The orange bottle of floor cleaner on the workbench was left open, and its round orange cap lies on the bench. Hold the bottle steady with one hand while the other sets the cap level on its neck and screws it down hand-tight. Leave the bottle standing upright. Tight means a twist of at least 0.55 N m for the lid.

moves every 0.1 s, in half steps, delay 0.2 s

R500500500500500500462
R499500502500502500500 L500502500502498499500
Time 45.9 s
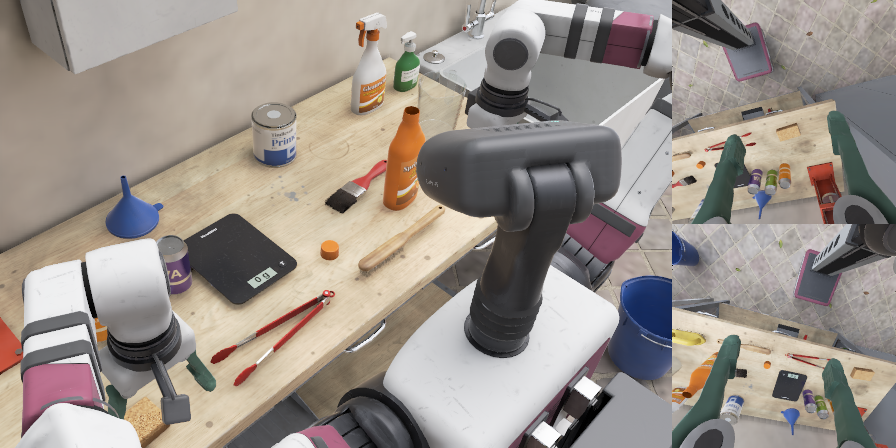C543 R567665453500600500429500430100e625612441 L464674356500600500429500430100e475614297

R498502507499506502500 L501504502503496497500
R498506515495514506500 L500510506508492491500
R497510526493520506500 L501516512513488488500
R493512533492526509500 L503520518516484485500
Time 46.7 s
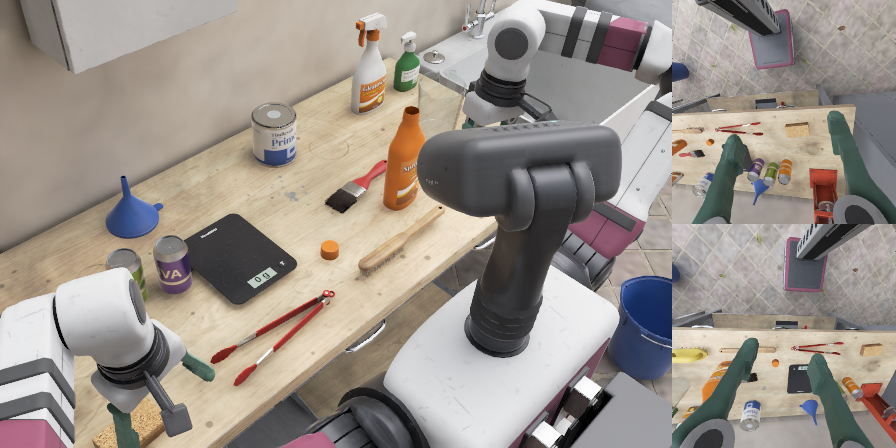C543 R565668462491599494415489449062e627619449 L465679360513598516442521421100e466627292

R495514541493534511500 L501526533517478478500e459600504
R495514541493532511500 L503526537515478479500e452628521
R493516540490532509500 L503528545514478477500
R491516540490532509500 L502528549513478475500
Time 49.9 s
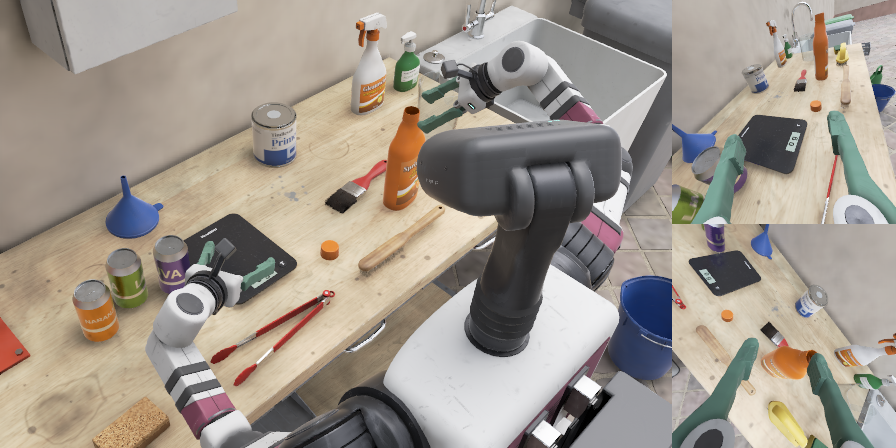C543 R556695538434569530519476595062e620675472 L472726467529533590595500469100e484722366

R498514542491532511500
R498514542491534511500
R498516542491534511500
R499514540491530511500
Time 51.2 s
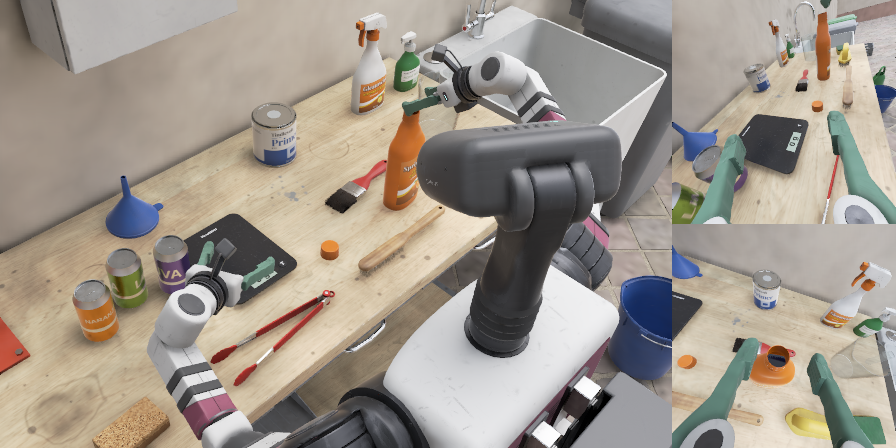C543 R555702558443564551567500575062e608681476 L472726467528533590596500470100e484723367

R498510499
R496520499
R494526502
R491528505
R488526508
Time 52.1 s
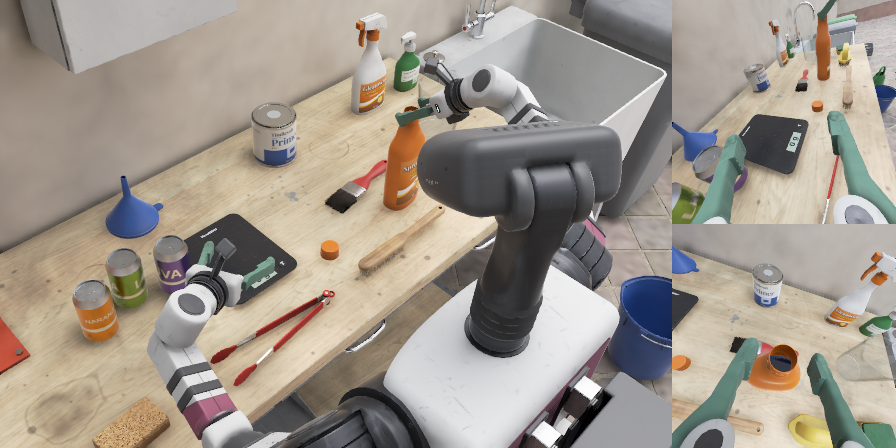C543 R552710559443564551566500575062e604684476 L472726467528533590596500471100e484723367

R498502501
hold
hold
hold
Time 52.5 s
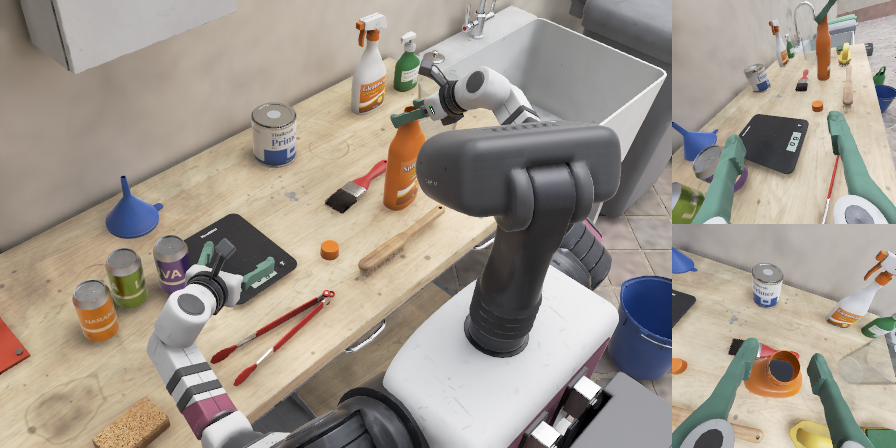C543 R550712561443564551567500575062e601685477 L472726467528533590596500471100e484723367

R499500498500500500460
R499500498500500500460
R500500500500500500460
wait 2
R500500500500500500462
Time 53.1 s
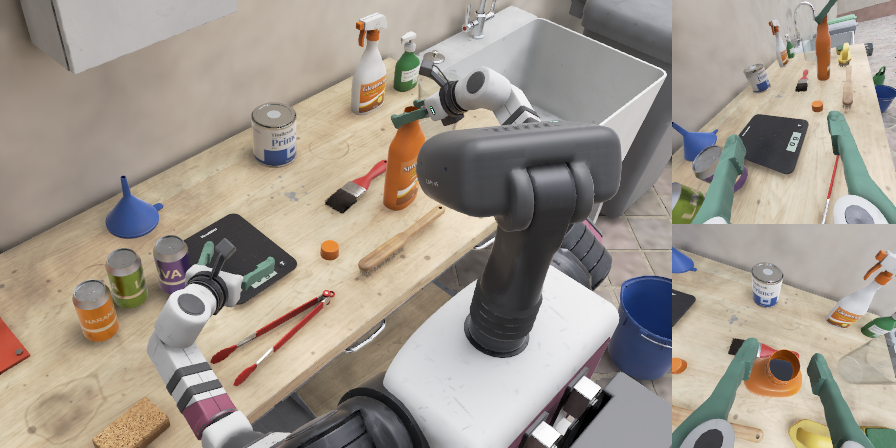C543 R550712561443564551567500575061e602685477 L472726467528533590596500470100e484723367

hold
hold
hold
hold
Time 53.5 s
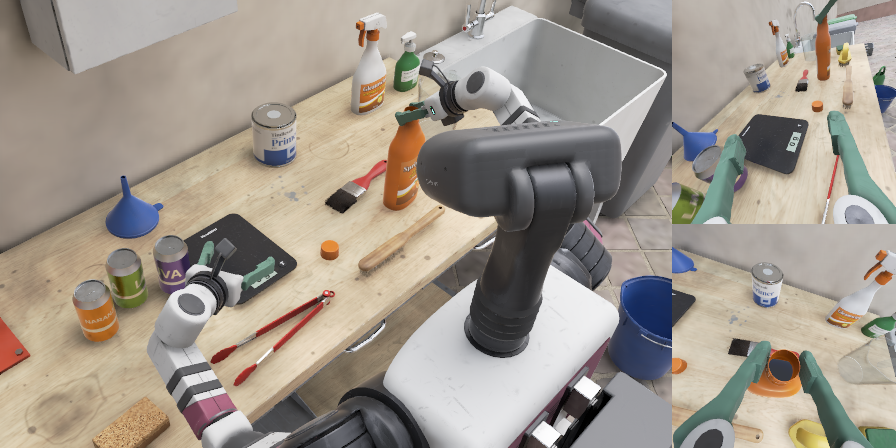C543 R550712561443564551567500575031e601685477 L472726467528533590596500470100e484723367

hold
hold
hold
hold
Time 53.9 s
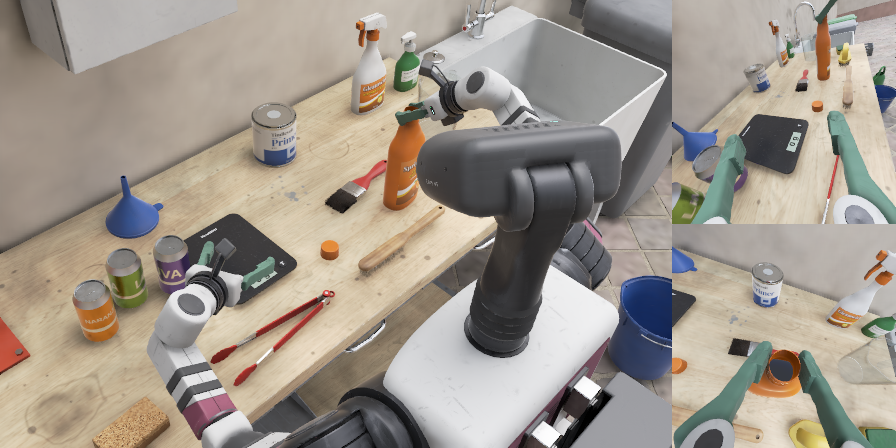C543 R550712561443564551566500575030e601685477 L472726467528533590596500470100e484723367

R500494500
R500490500
R499480498
R499470496
R498460494
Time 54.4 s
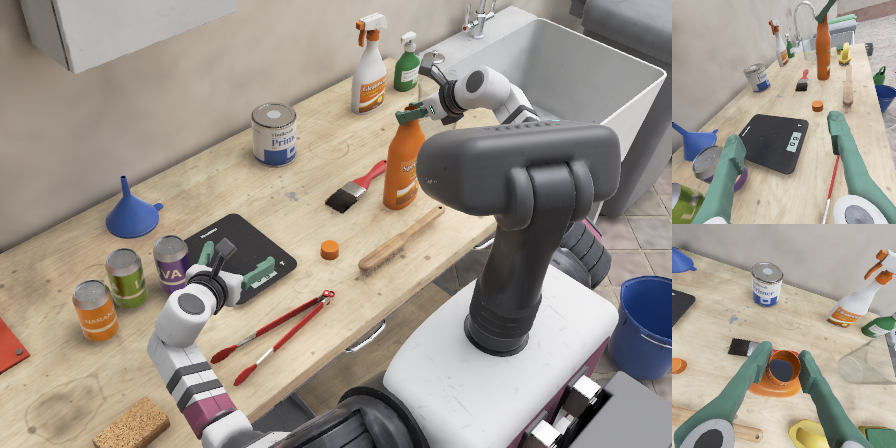C543 R550712561443565551567500575030e601685477 L472726467528533590596500470100e484723367

R497458490502498499500
R493462483
R487470477
R477482471500498500500
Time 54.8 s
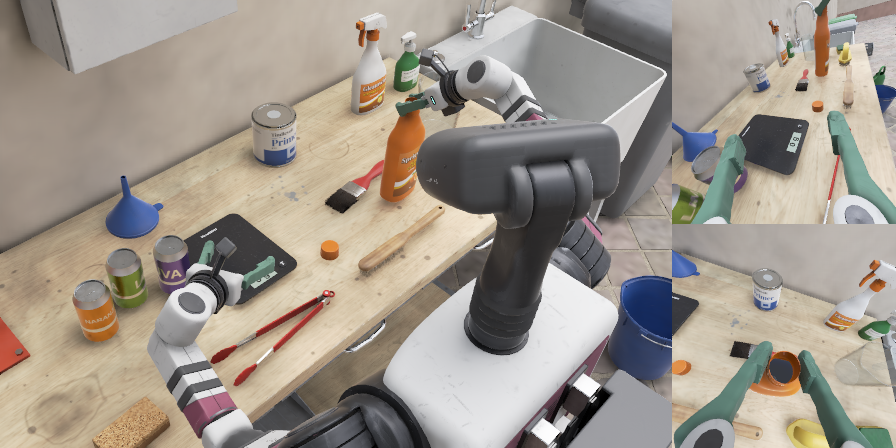C543 R550706561443565550566500575030e602682478 L472726467528533590596500470100e484723367

R469490465500496500500
R460492456501494502500
R453492447501494502500
R447492441501494502500
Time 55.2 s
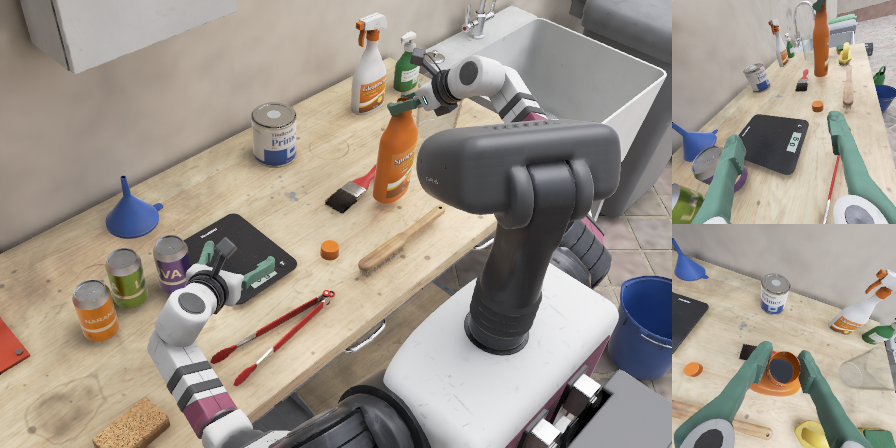C543 R544704555442565550565500576030e603683477 L472726467528533590596500470100e484723367

R446492437500494500500
R443492435500492500500
R441494436500492500500
R441494436498494501500
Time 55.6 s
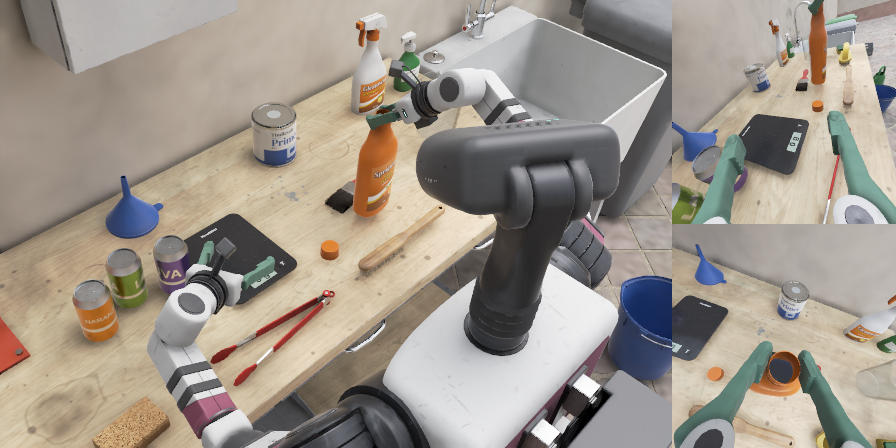C543 R532704543440565547562500579030e604687476 L471726467528533590596500471100e484723367

R441492436499494502500
R443492434501492502500
R443492434500492500500
R443492435500492500500
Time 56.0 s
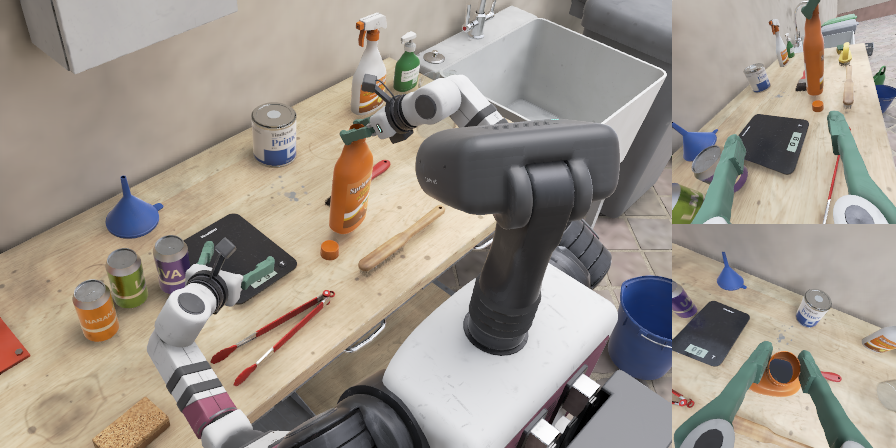C543 R519704530438565544558500581030e599691475 L471726467528533590596500471100e484723367

R443492435501492502500
R441492436501494502500
R442492438498494501500
R444494437498492501500
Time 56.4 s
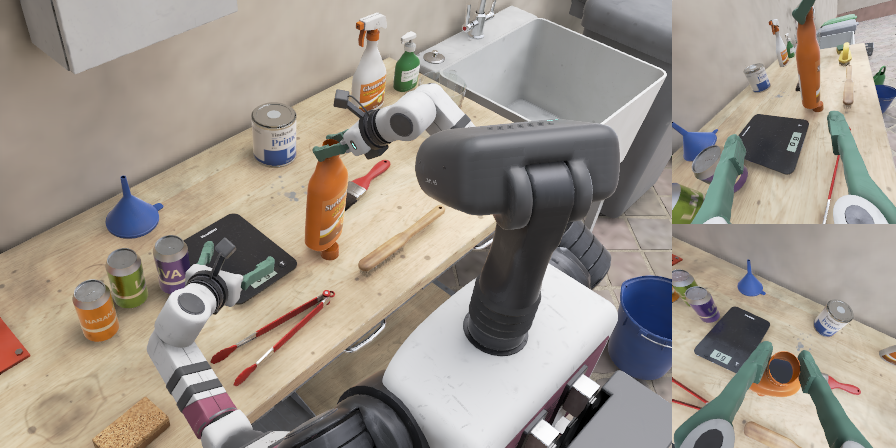C543 R506704516436565541554500584030e590697473 L471726467528533590596500471100e484723367

R443492435501492502500
R443492435501494502500
R446492437501494502500
R449494440498494501500
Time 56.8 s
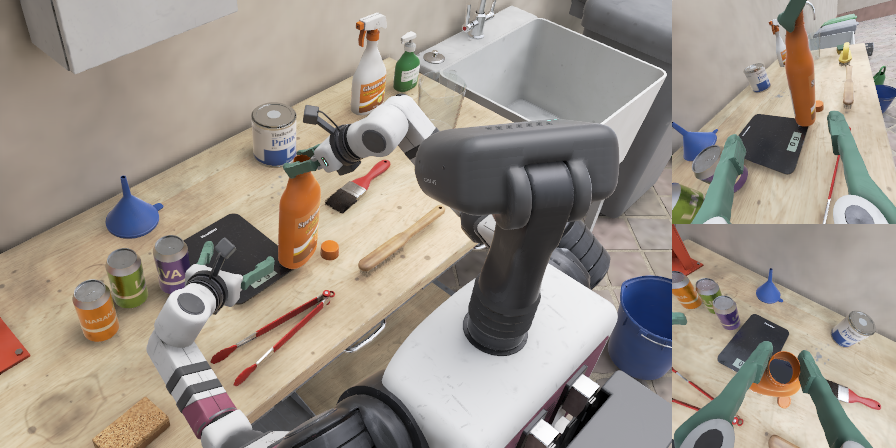C543 R492704503434565538550499587029e578702470 L471726467528533590596500471100e484723367

R452494443498494501500
R458494450501494502500
R465496458501496502500
R473496466500496500500
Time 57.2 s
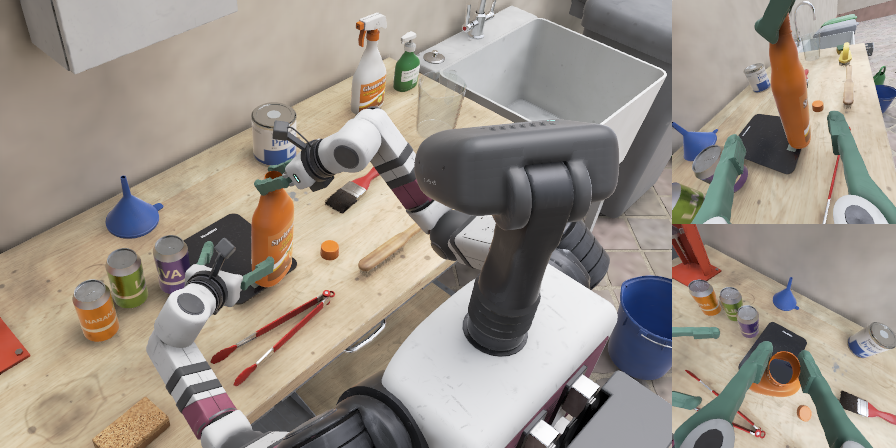C543 R480704491433565536547500589029e564706464 L471726467528533590596500471100e484723367

R481496472
R488496481
R494496487499498502500
hold
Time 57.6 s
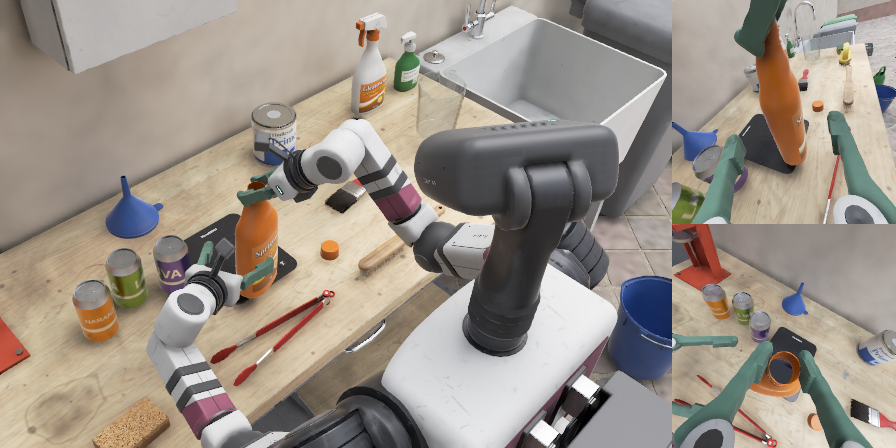C543 R474704485432565534545499590029e557708458 L471726467528533590596500471100e484723367

hold
hold
hold
R503492495
